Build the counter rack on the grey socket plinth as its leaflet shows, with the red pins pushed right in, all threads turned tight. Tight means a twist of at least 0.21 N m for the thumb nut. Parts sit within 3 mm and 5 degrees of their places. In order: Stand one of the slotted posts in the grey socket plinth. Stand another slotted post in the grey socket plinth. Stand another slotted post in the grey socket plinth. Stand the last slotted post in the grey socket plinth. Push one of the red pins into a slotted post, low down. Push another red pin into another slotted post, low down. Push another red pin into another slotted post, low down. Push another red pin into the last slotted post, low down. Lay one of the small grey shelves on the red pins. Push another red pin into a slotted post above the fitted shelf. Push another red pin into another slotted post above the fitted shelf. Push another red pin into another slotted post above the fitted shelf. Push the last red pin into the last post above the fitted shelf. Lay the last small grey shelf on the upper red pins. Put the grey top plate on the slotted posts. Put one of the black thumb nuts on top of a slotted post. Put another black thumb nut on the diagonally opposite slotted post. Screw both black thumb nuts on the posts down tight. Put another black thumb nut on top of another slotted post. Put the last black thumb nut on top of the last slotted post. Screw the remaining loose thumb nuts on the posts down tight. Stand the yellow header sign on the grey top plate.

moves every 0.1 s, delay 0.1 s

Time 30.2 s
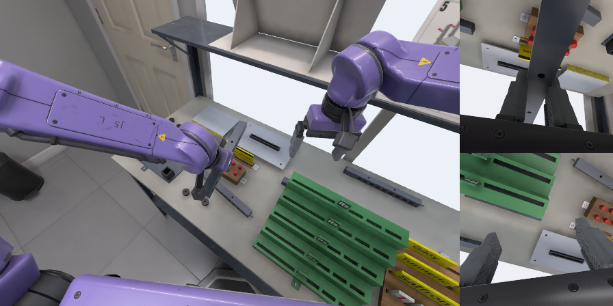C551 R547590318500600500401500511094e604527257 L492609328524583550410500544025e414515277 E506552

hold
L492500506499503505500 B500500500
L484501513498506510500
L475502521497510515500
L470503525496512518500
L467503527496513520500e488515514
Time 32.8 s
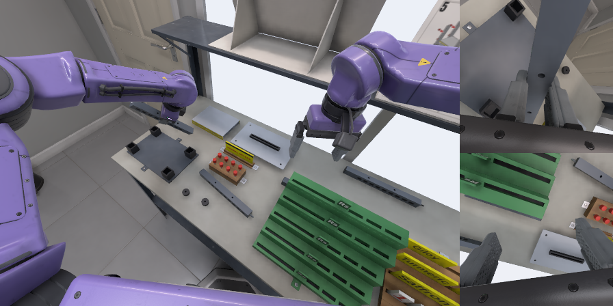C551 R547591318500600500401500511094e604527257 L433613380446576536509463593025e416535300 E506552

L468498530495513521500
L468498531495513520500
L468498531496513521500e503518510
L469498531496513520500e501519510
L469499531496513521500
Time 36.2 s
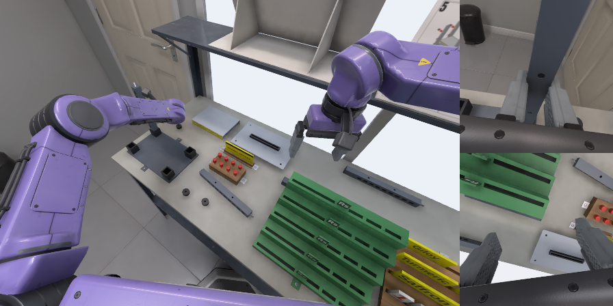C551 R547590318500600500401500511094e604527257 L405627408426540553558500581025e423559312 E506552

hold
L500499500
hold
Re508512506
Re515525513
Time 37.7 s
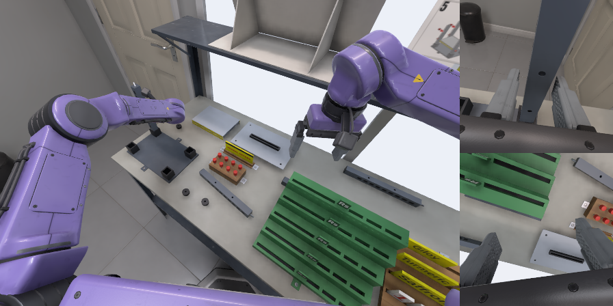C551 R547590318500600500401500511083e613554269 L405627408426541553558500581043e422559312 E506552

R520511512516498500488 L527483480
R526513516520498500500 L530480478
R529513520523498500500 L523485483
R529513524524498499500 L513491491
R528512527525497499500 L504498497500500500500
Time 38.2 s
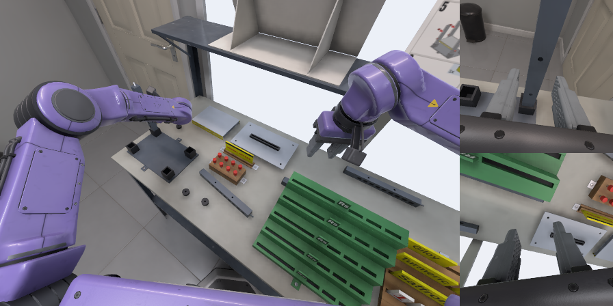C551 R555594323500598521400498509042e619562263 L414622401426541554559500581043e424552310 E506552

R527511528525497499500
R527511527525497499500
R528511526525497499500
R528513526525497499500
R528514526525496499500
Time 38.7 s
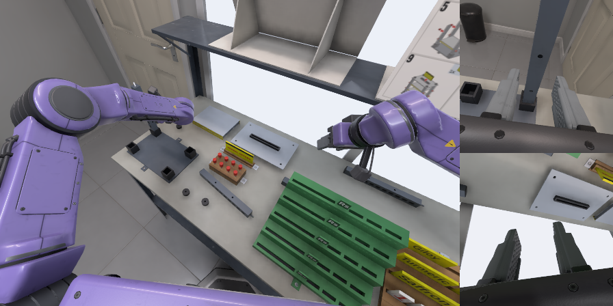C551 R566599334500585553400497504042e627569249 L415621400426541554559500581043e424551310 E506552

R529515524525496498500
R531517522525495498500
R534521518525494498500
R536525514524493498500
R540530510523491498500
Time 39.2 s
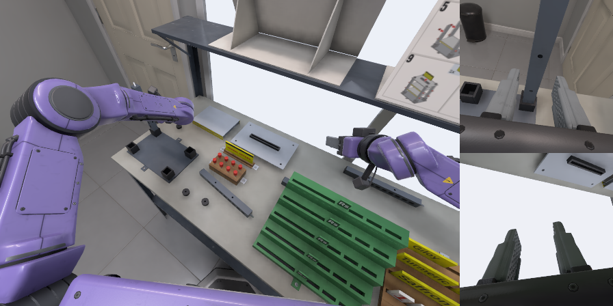C551 R579606344498561579400500497042e629575233 L415621400426541554559500581043e424551310 E506552

R543534506522489498500
R547539500518486498500
R549542494514483497500
R549541490507481496500
R546537488501481495500e499496496
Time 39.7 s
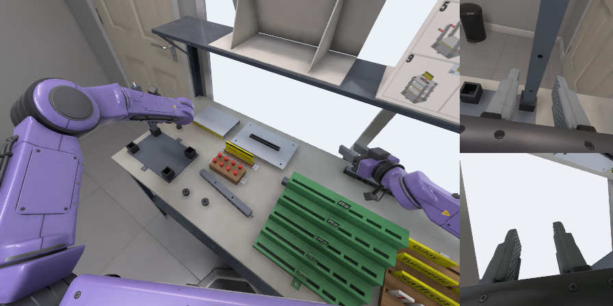C551 R597619347485536592402506482042e629577219 L415621400426541554559500581043e424551310 E506552

R543532487496481494500e500494503
R541528487491481493500
R540525486487482492500
R540522486484483492500
R539519486483484491500
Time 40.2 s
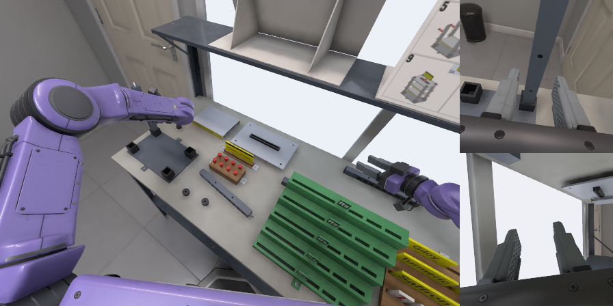C551 R615632342464542583411512456042e629575219 L415621400426541554559500581043e424551310 E506552

R538516486482485491500
R538514486481486490500
R538513486481487490500
R538513486481487490500
R539514486482486490500
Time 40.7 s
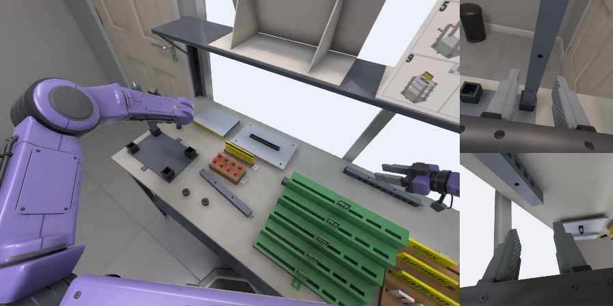C551 R631639336456566561424509435042e629577226 L415621400426541554559500581043e424551310 E506552

R539514487484485491500
R535514488487486493500
R528511491490489495500
R516507495494493497500
R507503498
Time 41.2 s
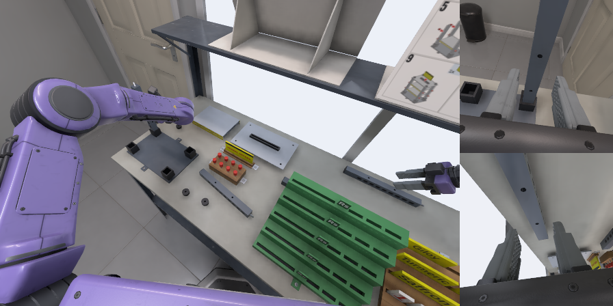C551 R646645330455582536439501421042e628581240 L415621400426541554559500581043e424551309 E506552

hold
hold
hold
hold
hold
hold
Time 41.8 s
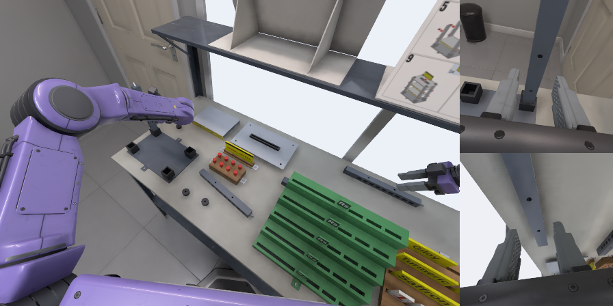C551 R648646330455583533441500419042e628581243 L415621400426541554559500581043e424551310 E506552

L500500500
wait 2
R497510503
R495520506
R492531508
R491534508
R492531506
R494524505501500500500
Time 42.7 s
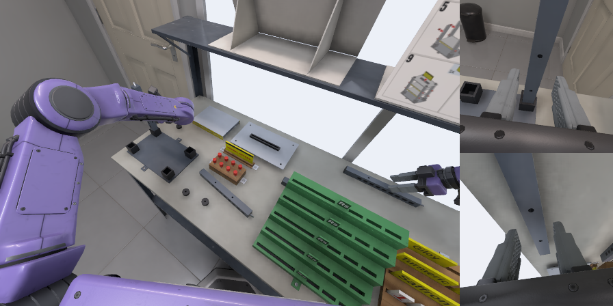C551 R646654332455583532441500419042e627584246 L415621400426541554559500581043e424551310 E506552

R496515503
hold
hold
R500500500500500500460
R500500500500500500460
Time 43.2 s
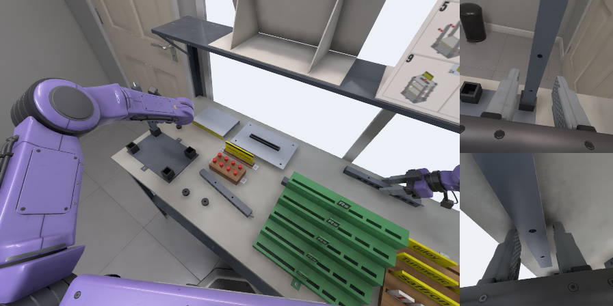C551 R644660333455583533442500419042e626586249 L415621400426541554559500581043e424551310 E506552

R500500500500500500468
R500500500
R500498500
R500490500
R500480500
R500474500
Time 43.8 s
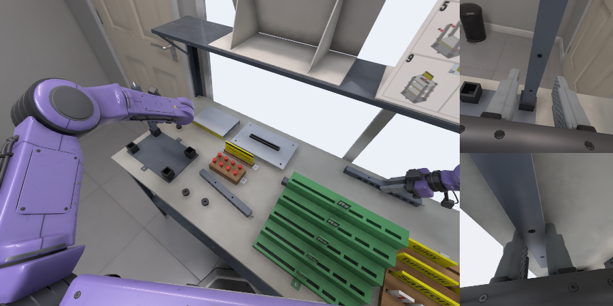C551 R644659333455583533442500419025e626586248 L415621400426541554559500581043e424551309 E506552

R500474499
R499482499
R500490500
hold
hold
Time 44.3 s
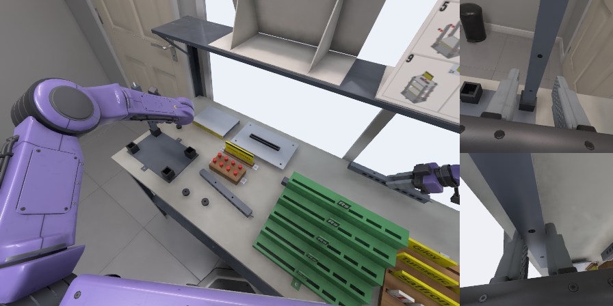C551 R644652333455583533441500419025e627583246 L415621400426541554559500581043e424551310 E506552

hold
L499500500
hold
R497497500 L498500498
R485490500503497497500 L490500489e488494496
R471481499505493494500 L479500479e479487491
R455472499508489491500 L465500469e469481485
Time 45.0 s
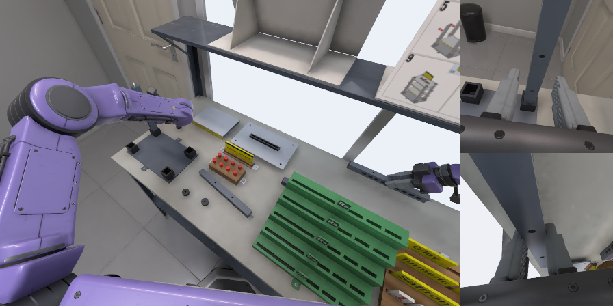C551 R642651333455583533443502418025e627582245 L413622399426541554559500581043e423550309 E506552

R444466499510487489500 L455499465e464480481
R437466500512485488500 L449500466e461482479
R435469502513484488500 L448500471e462487479
R434473503514483488500 L454501478e468491481
R434477504514483489500 L464501484e476495485
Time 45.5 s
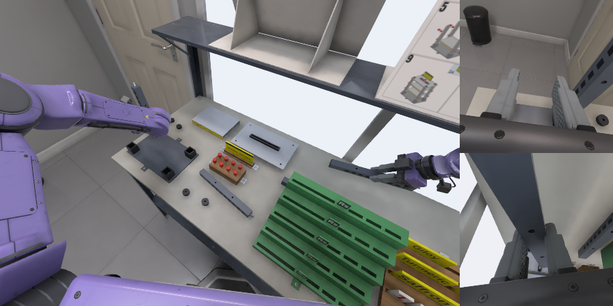C551 R619639334463585538461523411025e629577232 L395622386427541554559500581043e409543302 E506552

R435481504515482489500 L479500491e486498491
R436484505514482490500 L490500495
R437487505514482490500
R438488506514482491500
R439490507514481491500
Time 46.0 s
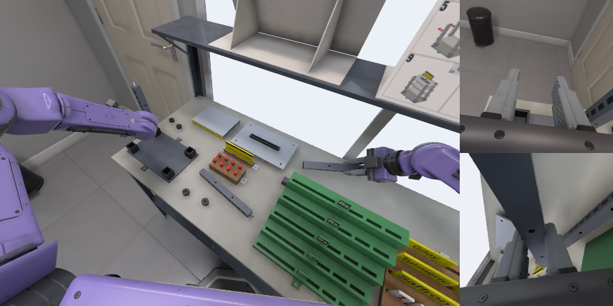C551 R593631336466582546490545411025e629576229 L388621383426541554559500581043e403541298 E506552

R439490508514481491500
R440491508514481491500
R441491509514481491500e497508527 Le499500500
R442490510513481491500
R443490511513481491500
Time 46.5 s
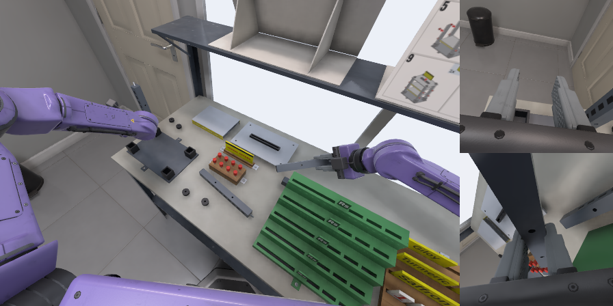C551 R568628340464577552520561423025e629577236 L388622383426541554559500581043e403542298 E506552

R443489512512481490500
R444488513512481490500
R444487513512481490500
R446487514513481490500
R447487514513481489500e481505542
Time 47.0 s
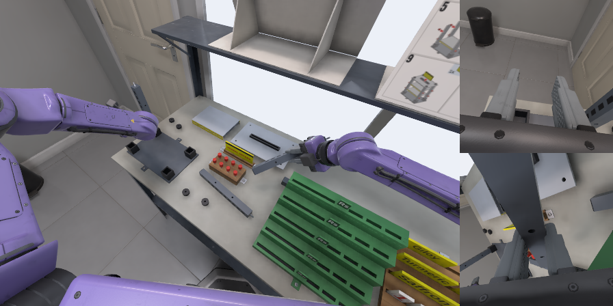C551 R545624345461574555548567444025e625581252 L388622383426541554559500581043e403542298 E506552

R448487514513481489500e477507542
R448487514512481489500
R449486514512481489500
R450487515513482489500
R450487515513482489500e471499536
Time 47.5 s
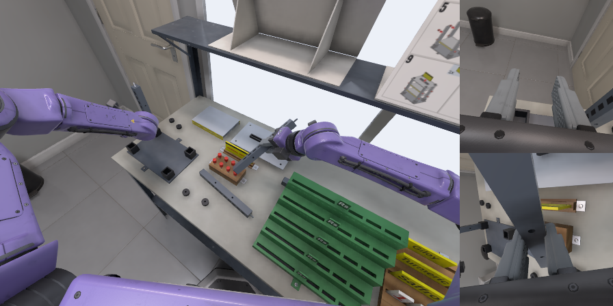C551 R523619351457571556571565472025e616583270 L388622383426541554559500581043e403542298 E506552

R451488515513482490500e470501533
R452489515513481490500e468502531
R453489515514481491500 L500499500
R453490514514481491500
R454491513514482491500
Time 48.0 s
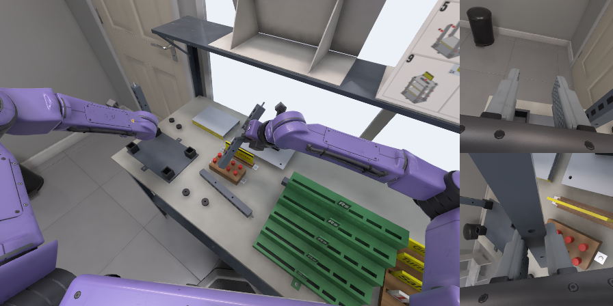C551 R503614358453567557583555504025e604582284 L388622383426541554559500581043e403542298 E506552

R454493513514482491500e467498522
R455494513515481492500e468501519
R456495513515481492500e468502517
R457495512514481492500e468502515
R458496512514481492500
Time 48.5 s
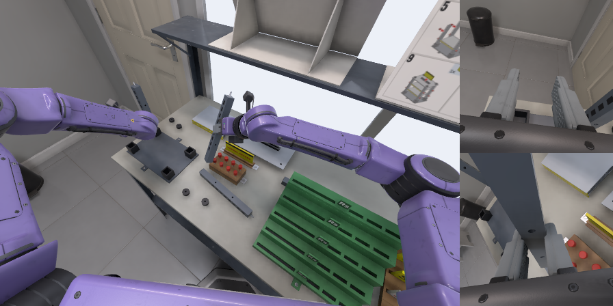C551 R484612363446563556584540536025e590582293 L388622383426541554559500581043e403542298 E506552

R458497512514481492500
R459499513515481492500
R459499513515481492500e465501510
R460500513515482493500e465504508
R461501513515482493500e464503507
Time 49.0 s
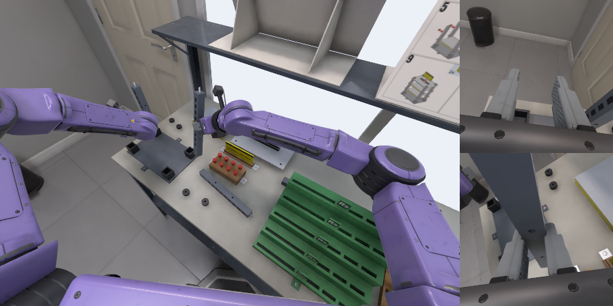C551 R465611369438559552572518567025e572581299 L388622383426541554559500581043e403542298 E506552

R463502514515483493500e464503505
R470506511512486494500e469505503
R479509509509490496500
R489509505505494498500
hold
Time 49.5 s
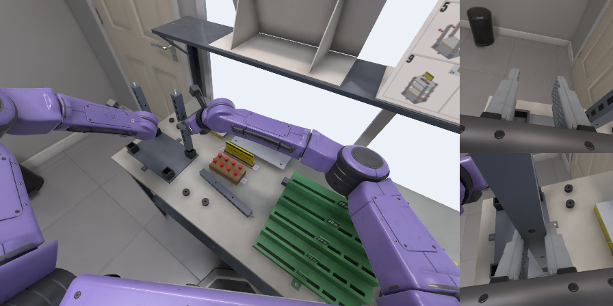C551 R453614373433556549560501580025e562583301 L388622383426541554559500581043e403542298 E506552

hold
hold
hold
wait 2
R500506500
R500512501
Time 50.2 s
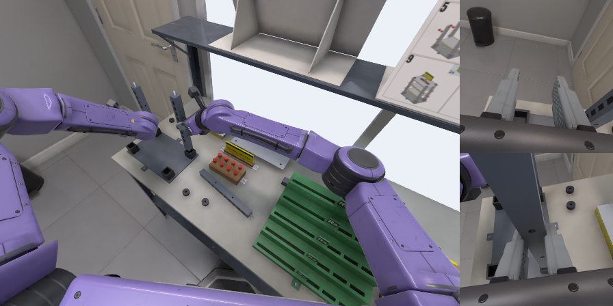C551 R452615373433556548558500581025e560584301 L388622383426541554559500581043e403542298 E506552

R500516500
R500515500
R500517500
R501521500e499512498
R500526500e497515498
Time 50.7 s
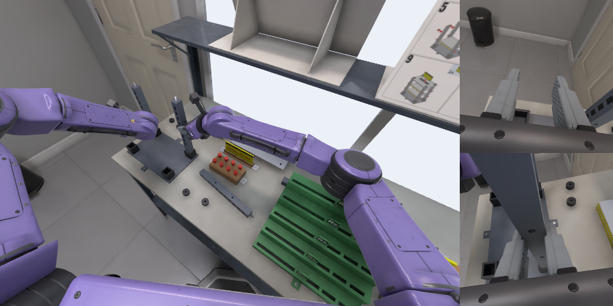C551 R452621374433555549559500581025e560586301 L388622383426541554559500581043e403542298 E506552

R500522500
R500514500
R500507499
hold
hold
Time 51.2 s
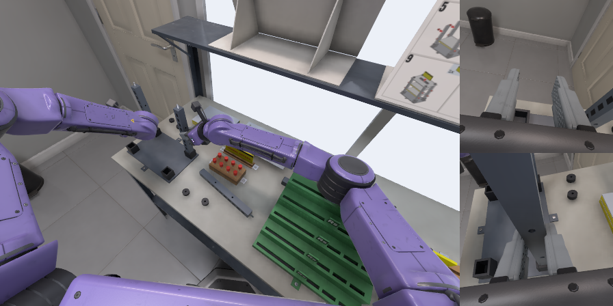C551 R452627374432555549559500581025e559590300 L388621383426541554559500581043e403542299 E506552

hold
R500504500499500499518
hold
hold
R500500501500500500500
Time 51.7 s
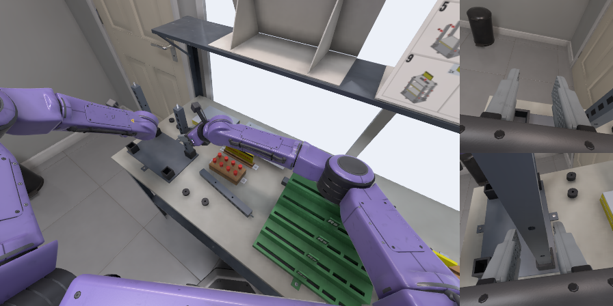C551 R452628374433556549558500581043e559590300 L388622383426541554559500581043e403542298 E506552

R506494496 L503501497502498499500
R516485489 L509502493505494496500
R528475481e538490499 L517505489509490492500
R538467476e550487495 L524507485512487489500
R543462474500500501500e555486491 L527508483513486487500
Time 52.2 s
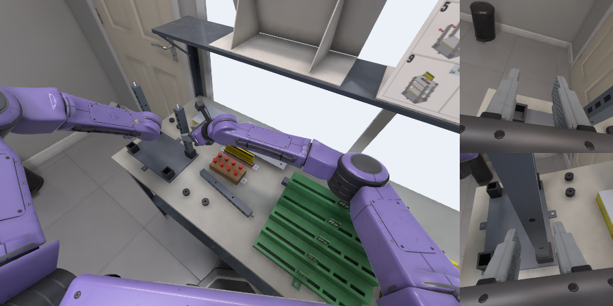C551 R458623370433556549559500581043e565588300 L392623381425542551553492584043e404542299 E506552

R545459474500500502500e555482488 L528509482514485487500
R545458474500499503500e554484484 L527509482514485486500
R546458475501499503500 L527510482514484486500
R547458476501499503500 L528509482514484486500
R547458476501499502500e549483474 L528509482514484486500
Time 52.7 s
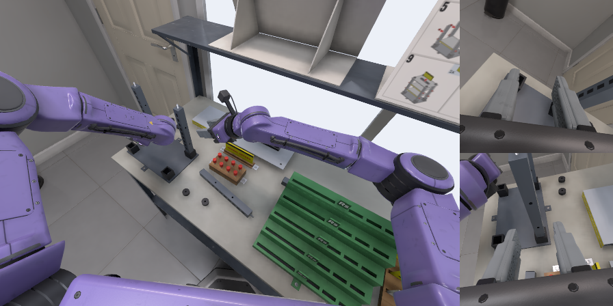C551 R476607360431553549559501581043e587582295 L403626374424547544530466589043e410541301 E506552

R546457476501499502500e546482472 L529508482514484487500
R545456475e542483470 L529509482514484487500
R543454477e537481470 L528509483514484487500
R541452478499500499500e530478472 L528508483514484486500
R538450479498500497500e525476474 L529509483514484486500
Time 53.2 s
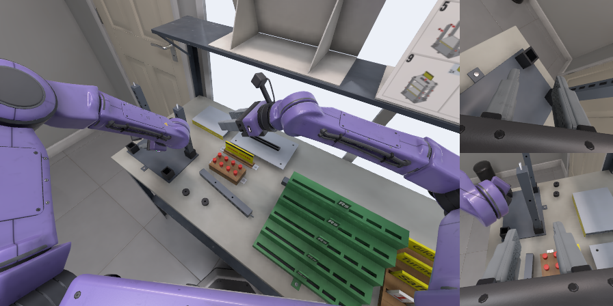C551 R495589350429550550558501581043e605575283 L414630367424554537502445583043e417540303 E506552

R535449480498500496500e519476477 L529509482513484486500
R530453482498500496500e514479481 L529508483513484487500
R525460485498500496500 L529508483513484487500
R517473490 L529508483513484487500
R510485494 L529508483513483486500e513497500
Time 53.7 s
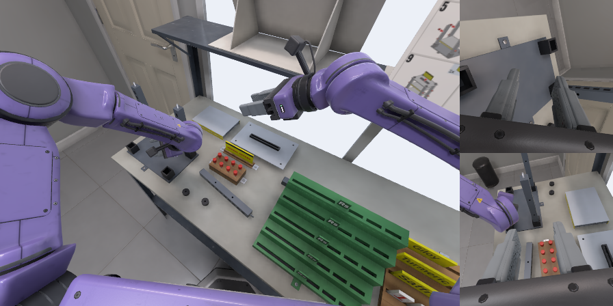C551 R508570343432555549559500581043e613566274 L426633359427561531472433568043e423539304 E506552

L530508484513483486500e513497500
L530508484513483486500e513497500
L530507484513483487500e515496499
L530507483513483487500e515496499
R500500500 L531507483513483487500e515496498
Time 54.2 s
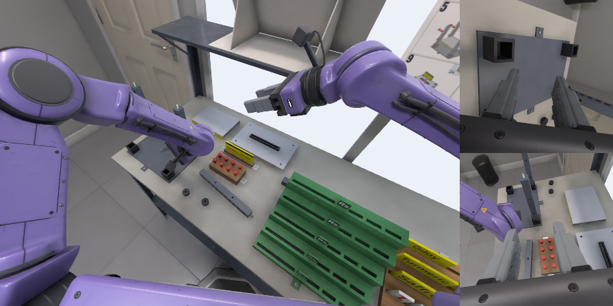C551 R509568341433556549559500581043e614564272 L439637352433570526445430545043e429537304 E506552

L531507483513483487500e514496498
L531507484512482487500e514497498
L531507484512482487500e515497498
L531507484512482487500e515496497
L531507483512482487500e515496497
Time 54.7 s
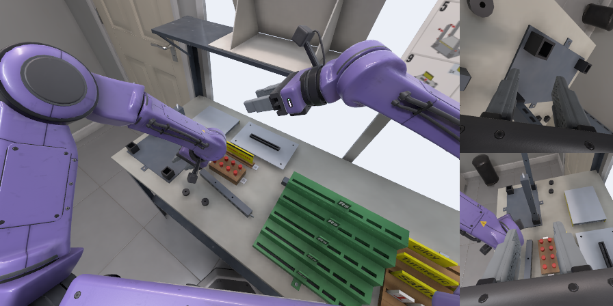C551 R509568342433556549559500581043e614564273 L451639346440577524424436516043e436535303 E506552

L531506483511482487500e515496496
L531506483511482487500e515496496
L532506484511482487500e516496495
L532506484511482487500e517496495
L532506485511482487500e517496494
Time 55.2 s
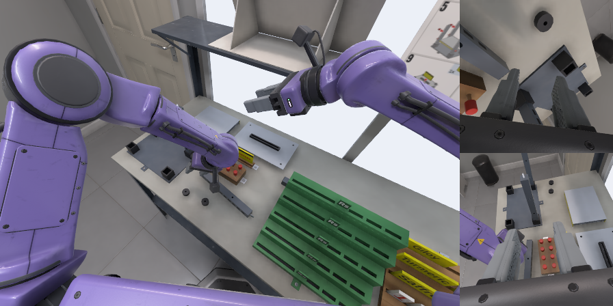C551 R509568342433556549559500581043e614564273 L464642339449583523414451485043e442534301 E506552

L532505484511482487500e517496494
L533505484511482487500e518496493
L533504484511482487500e519496492
L533505485511481487500e520496491
L533505484510481487500e520496491
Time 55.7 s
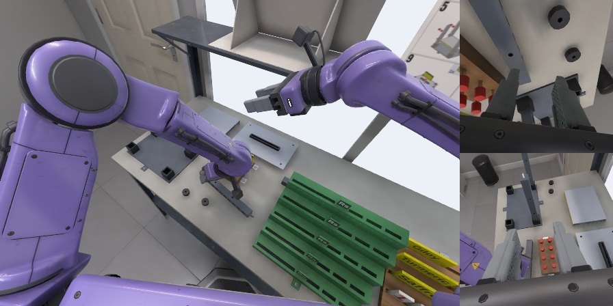C551 R509568342433556549559500581043e614564273 L478644332459588524415472456043e450532298 E506552

L532505484510481487500e521496490
L532504485510482487500e520496489
L529503487509484488500
L525502489507486490500
L517502492505490493500
